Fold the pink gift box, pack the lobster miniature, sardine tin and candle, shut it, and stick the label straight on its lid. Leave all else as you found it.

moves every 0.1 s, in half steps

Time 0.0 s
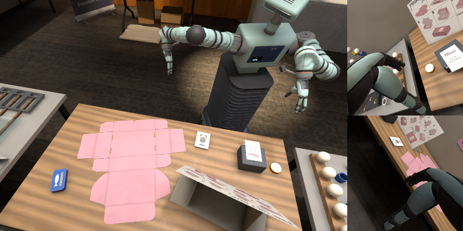C552 R496683489500600500511500401080t513490603i518589604m503590605e527610458 L637650387500600500489500599080t513510603i518411604m503410605e697639433

R501496503 L503496504
R503492504 L503490504e504482502
R503478504e502476505 L502474505e512446508
R502462505497500501500e503454511 L501458507497500501500e514420516
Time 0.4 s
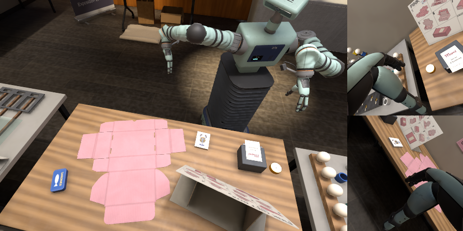C552 R496681489500600500511500401080t513490603i518589604m503590605e527608459 L637648387501600500489500599080t513510603i518411604m503410605e699634434

R502450505e505442512 L503444508e510410521
R502442505e509440509 L503440508e502414521
R501446503e510444507 L503448504e499428520
R503458499e506454505 L503460499e496444516
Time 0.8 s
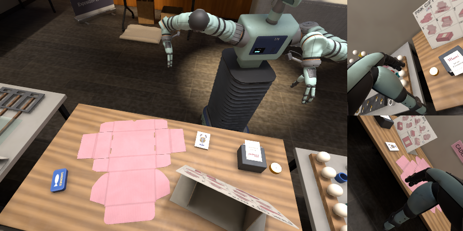C552 R496669489500600499511499401080t513490603i518589604m503590605e529595462 L637635388500600499489501599080t513510603i518411604m503410605e701615439

R504458497e507456504 L503462499e494448515
R502458501e504456505 L503462499e494450515
R501460503e504456506 L502462501e494450515
R501468503e502458505 L504470502e495456513
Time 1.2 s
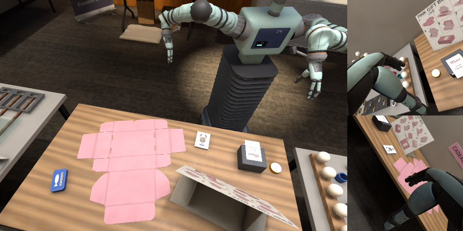C552 R496660489500600499511499401080t513490603i518589604m503590605e530585463 L637627387500600499489501599080t513510603i518411604m503410605e700603442

R502482501502500501500e501474503 L504486502502500501500e496472507
L502498501
hold
hold
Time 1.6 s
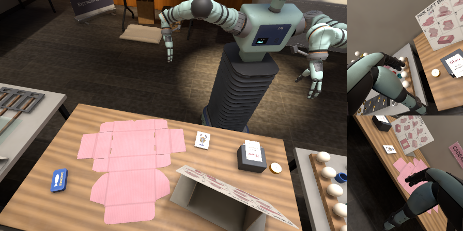C552 R496660488500600500511500401080t513490603i518589604m503590605e530581463 L637627387500600500489500599080t513510603i518411604m503410605e700600443

hold
hold
B500498500
B500494500
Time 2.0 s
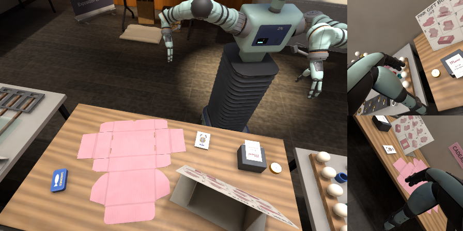C552 R496659489500600500511500401080t513490603i518589604m503590605e530581463 L637627387500600500489500599080t513510603i518411604m503410605e700600443

B500489500
B500484500
B500479500
B499474499
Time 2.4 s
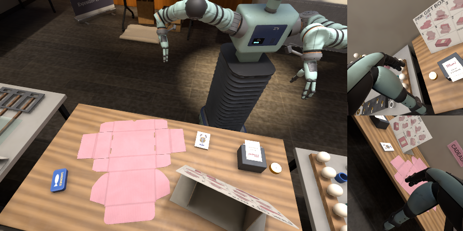C552 R488659488500600500511500401080t513490603i518589604m503590605e523581463 L629627386500600500489500599080t513510603i518411604m503410605e693600442

B499469499
B499464499
B500460500
B500456500
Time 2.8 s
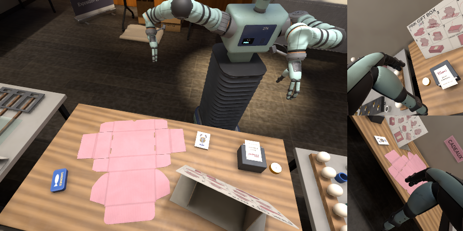C552 R471659487500600500511500401080t513490603i518589604m503590605e508581462 L612627385500600500489500599080t513510603i518411604m503410605e677599441

B499452499
B499448499
B499444499
B499441499
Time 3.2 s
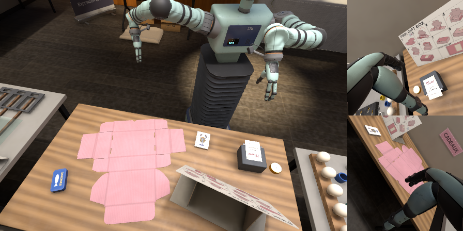C552 R448659485500600500510500401080t513490603i518589604m503590605e485581460 L588627382500600500489500599080t513510603i518411604m503410605e655599439

B499439499
B500437499
B500435499
R504496502 B499433499
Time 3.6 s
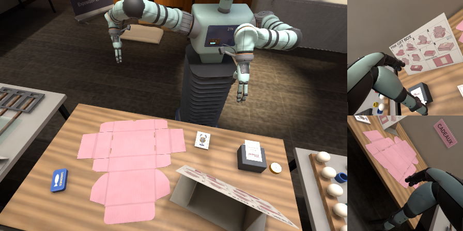C552 R420659482500600500510500401080t513490603i518589604m503590605e457581458 L560627380500600500490500599080t513510603i518411604m503410605e627600436

B499431499
B499430499
B499430499
B499430499
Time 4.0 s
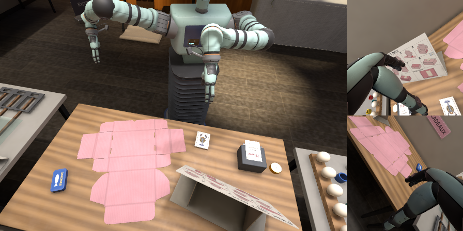C552 R388660481500600500510500400080t513490603i518589604m503590605e427581455 L528627377500600500490500600080t513510603i518411604m503410605e596599433

B499431499
B499432499
B499432499
B499434499
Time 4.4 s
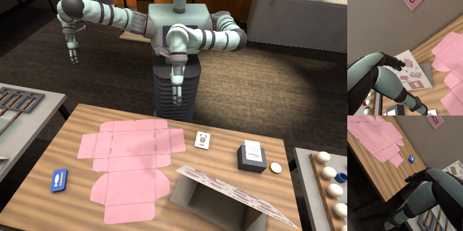C552 R359659478500600500510500400080t513490603i518589604m503590605e396581453 L498627374500600500490500600080t513510603i518411604m503410605e566600430

B499436499
B499438499
B499440499
B500444499
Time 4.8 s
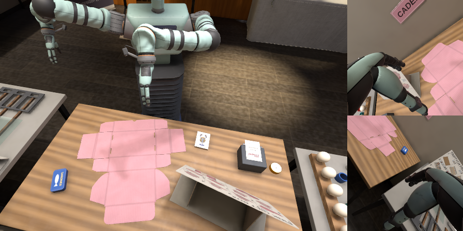C552 R331660477500600500509500400080t513490603i518589604m503590605e369581451 L470627372500600500491500600080t513510603i518411604m503410605e538600428

B500447500
R504496502500500500500 B499450500
B499454499
B499459499
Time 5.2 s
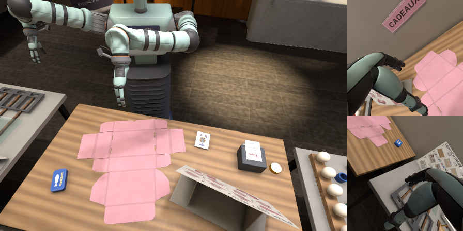C552 R310660475500600500509500400080t513490603i518589604m503590605e347581450 L449627371500600500491500600080t513510603i518411604m503410605e516600426

L504496505 B500463499
B500467500
R506494501 B500472500
B499477500
